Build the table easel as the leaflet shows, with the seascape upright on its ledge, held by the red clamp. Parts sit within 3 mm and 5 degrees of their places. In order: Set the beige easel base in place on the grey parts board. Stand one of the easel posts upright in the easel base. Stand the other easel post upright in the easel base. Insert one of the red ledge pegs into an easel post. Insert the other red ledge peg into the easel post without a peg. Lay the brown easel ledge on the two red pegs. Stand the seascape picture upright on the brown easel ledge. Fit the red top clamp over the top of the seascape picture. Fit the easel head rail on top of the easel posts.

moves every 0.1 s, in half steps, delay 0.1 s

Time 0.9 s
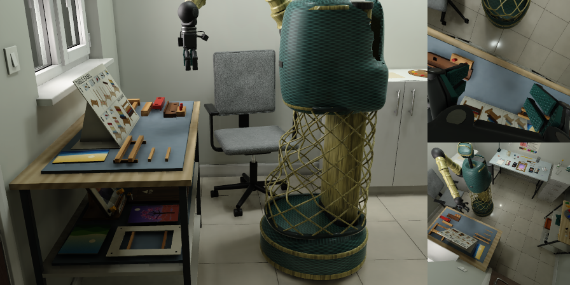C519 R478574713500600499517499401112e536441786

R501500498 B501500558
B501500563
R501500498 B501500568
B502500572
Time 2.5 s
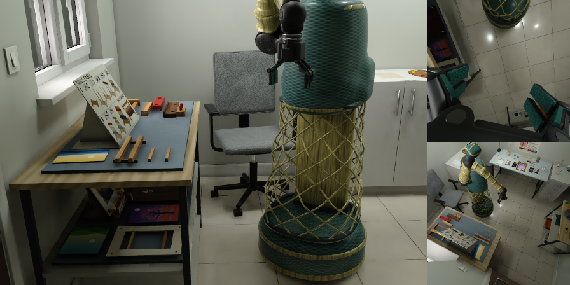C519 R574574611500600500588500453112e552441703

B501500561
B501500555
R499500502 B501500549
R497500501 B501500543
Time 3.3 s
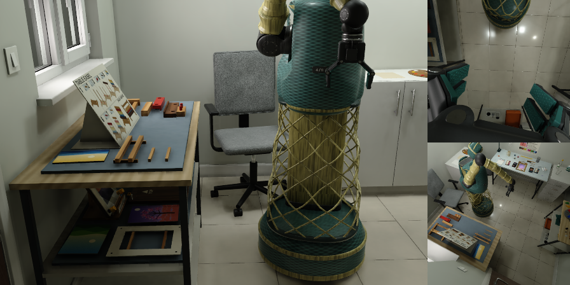C519 R615574602500600500597500477112e570441685

R497498501 B500500505
B503500501
B509500500
B515500500
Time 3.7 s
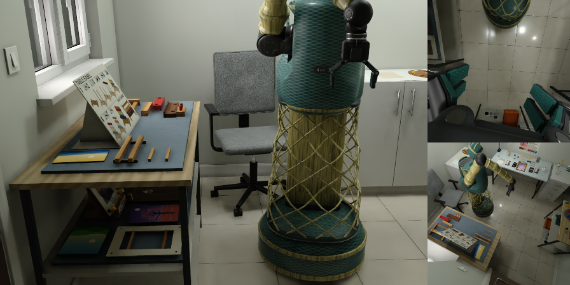C519 R615574601500600499598500478112e570441683

B520500500
B526500500
B532500500
B538500500
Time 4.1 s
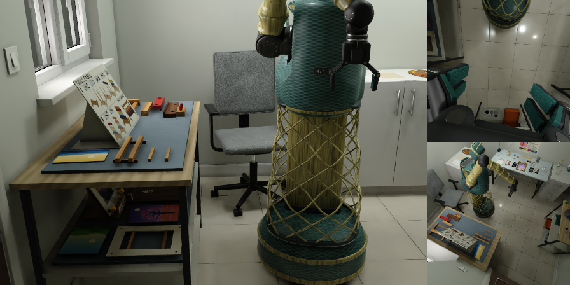C519 R613574590500600499598500478112e567441672

B543500500
B548500500
B552500500
B556500500
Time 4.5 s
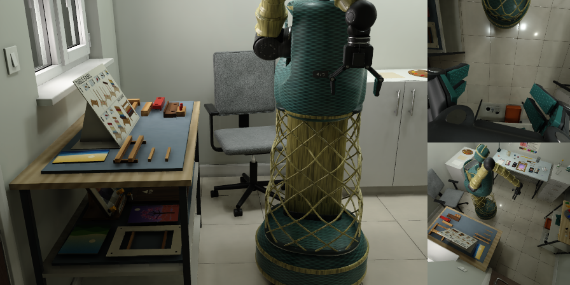C519 R608574570500600500598500478112e563441652

B560500500
B563500500
B566500500
B569500500
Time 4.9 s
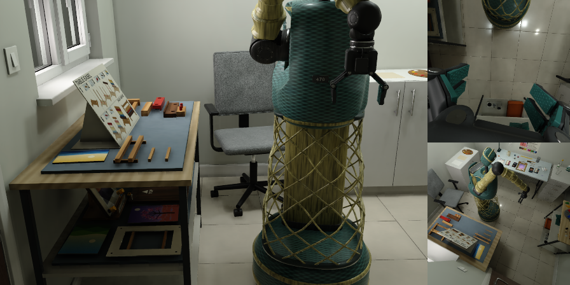C519 R602574543500600500598500478112e557441625

B571500499
B572500499
B573500500
B572500500
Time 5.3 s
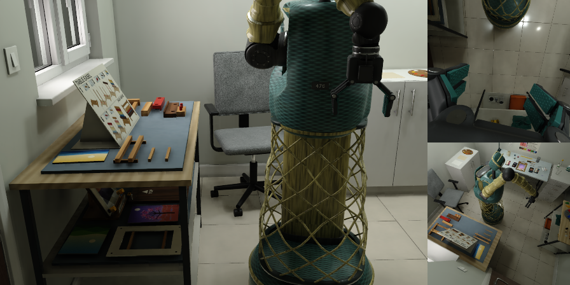C519 R595574512500600500597500478112e549441595

B572500500
B572500500
B571500500
B569500500
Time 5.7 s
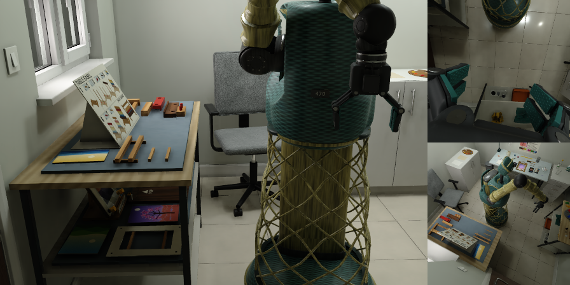C519 R588574482500600500597500478112e542441564

B566500500
B563500499
B560500499
B557500500
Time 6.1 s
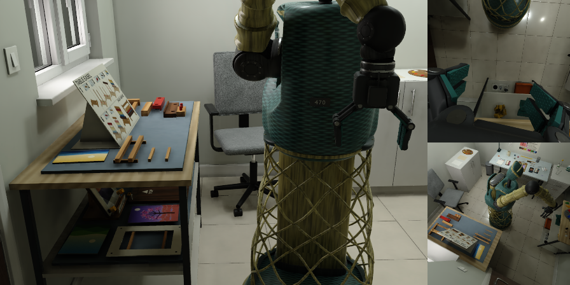C519 R581574455500600500597500478112e536441537

B552500500
B548500500
B543500500
B538500500
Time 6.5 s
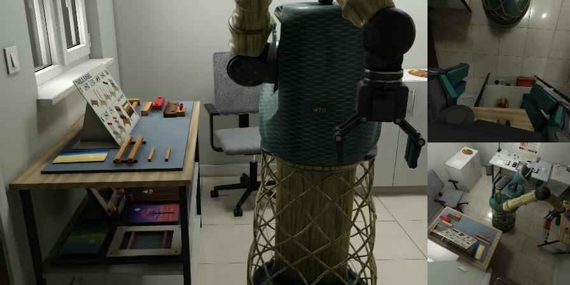C519 R576574434500600500597500478112e531441516

B532500500
B526500500
B521500500
B515500500
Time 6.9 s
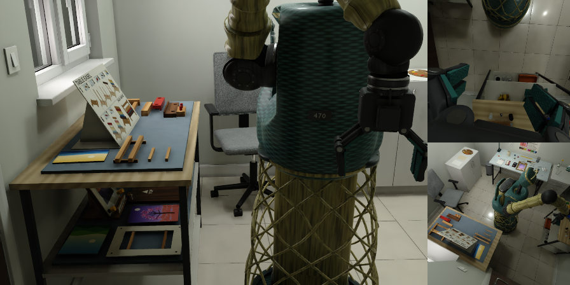C519 R573574422500600500597500478112e528441505

B508500500
B503500499
B500500496
B500500490
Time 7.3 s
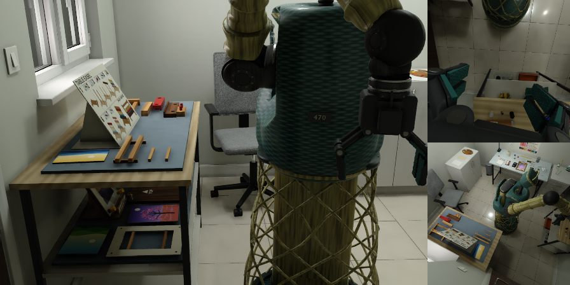C519 R572574420500600500597500477112e527441503

B500500483
B500500477
R497500501 B500500471
B500500466
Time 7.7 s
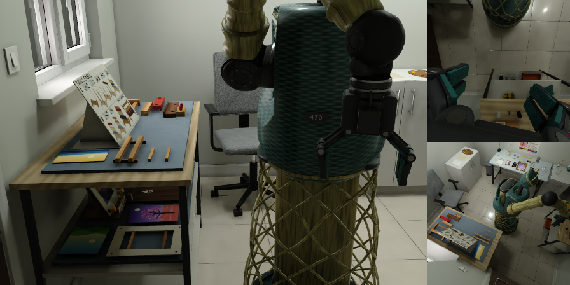C519 R562574421500600500596500471112e522441506

B501500460
R499500502 B501500455
B501500449
B501500445
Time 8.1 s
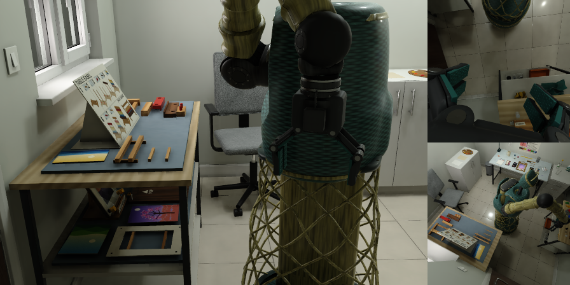C519 R540574425500600500591500458112e513441515

B501500440
R500500500 B501500436
B501500432
B501500428
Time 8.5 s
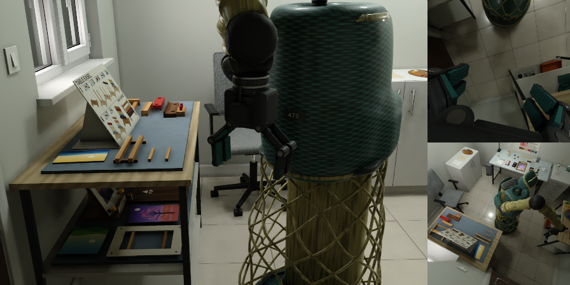C519 R511574436500600500581500441112e502441530

B501500424
R499500502 B501500422
B501500420
B501500418
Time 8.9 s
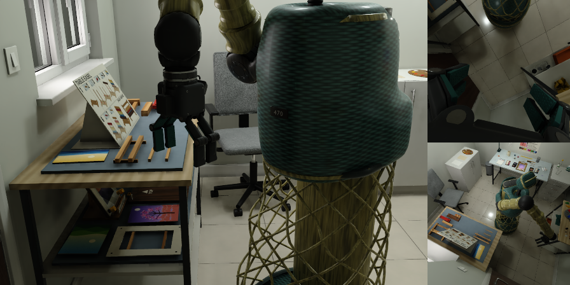C519 R479574457500600500565500424112e492441550

B501500417
B502500416
B502500415
B501500415
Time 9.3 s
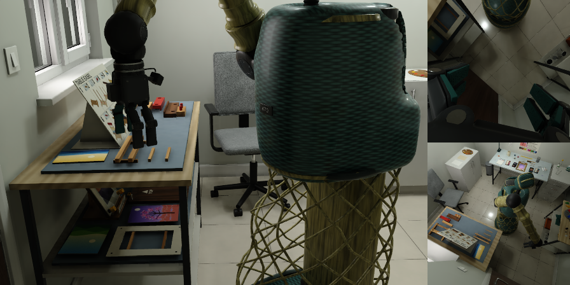C519 R452574487500600500544499410112e488441574

B501500416
B502500417
B502500418
B501500420
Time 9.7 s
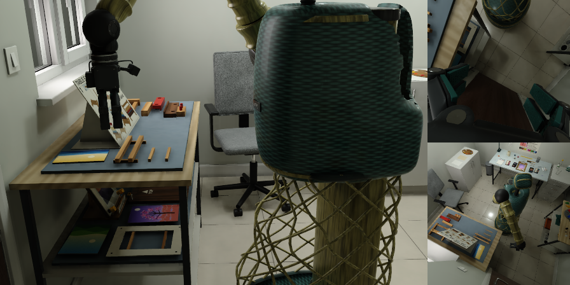C519 R432574523500600499519499402112e489441598

B501500422
B501500425
B501500428
B501500431
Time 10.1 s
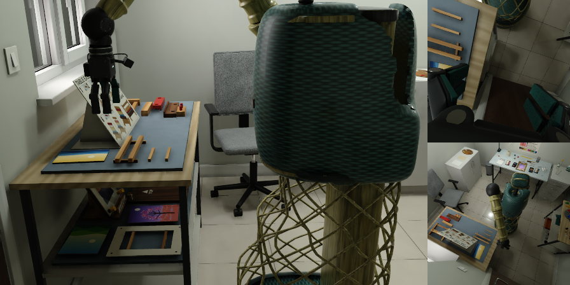C519 R424574559500600499496499400112e496441618

R501498498 B501500435
R501498498 B501500440
B501500445
B501500449
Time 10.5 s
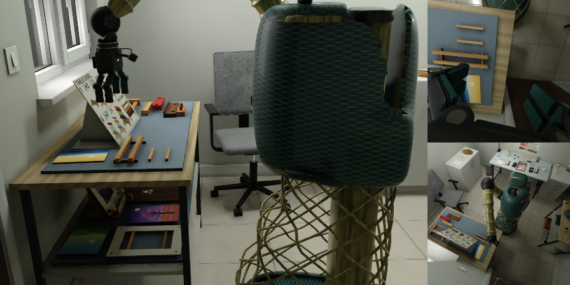C519 R423574588500600499478499403112e505441633

B501500454
B501500459
R499500497 B501500465
B500500471
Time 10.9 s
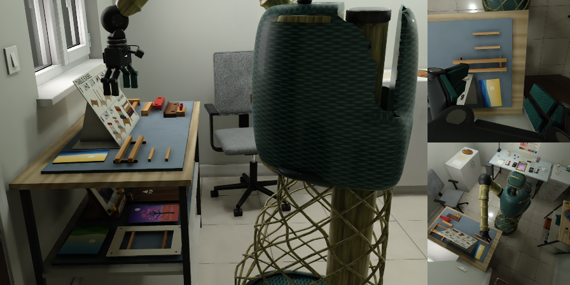C519 R425574608500600499466499406112e512441643

B500500477
B500500483
R499500497 B500500490
R499500497 B500500496
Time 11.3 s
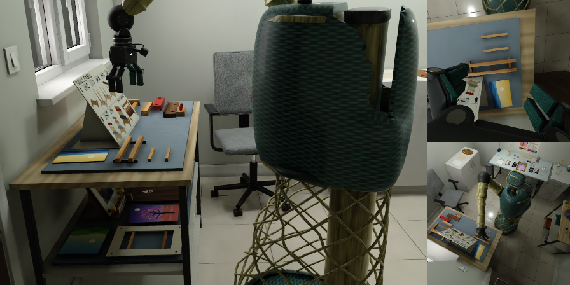C519 R427574617500600499460499408112e516441646

hold
hold
hold
R496500521502494501500
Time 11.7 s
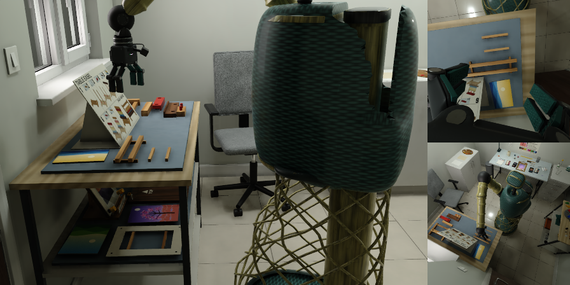C519 R427574617500600500460500408112e516441646

R492502545502486501494
R485504577503476502500
R482506603505468503492
R478506620508462503500
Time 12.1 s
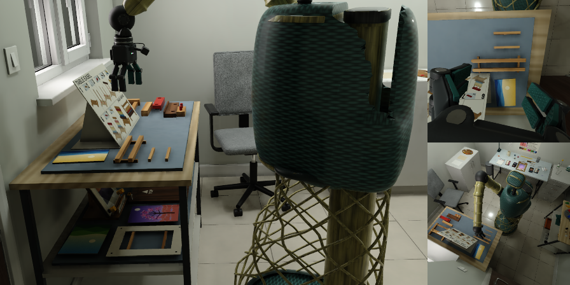C519 R424575632498600502477502403102e516443657

R476506626508460503495e502520590
R475504628508460503500e506524593
R475506628508460503496e507526587
R477506629511460502500e508528582
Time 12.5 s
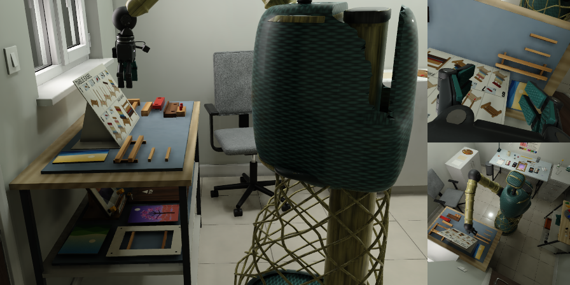C519 R419576660495600506507506400093e517448677

R476504626511460502495
R475504628512458501500
R475506628512460501496
R475506628512460501500
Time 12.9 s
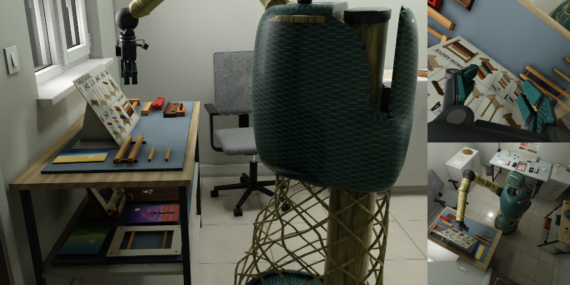C519 R415578688492599511537514408084e520455694

R475504628512460501495e512542573
R475504628513460499500e512546573
R475506628513460499495
R472506625513460499500
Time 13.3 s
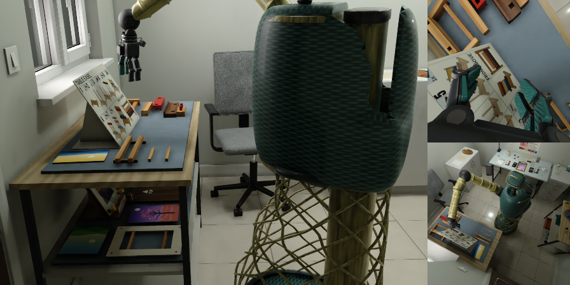C519 R410579716488598516563520425074e522466710

R470508624513460499496
R464516623514458497500
R456526620515458496495e482566545
R445538612517456497500e469576539
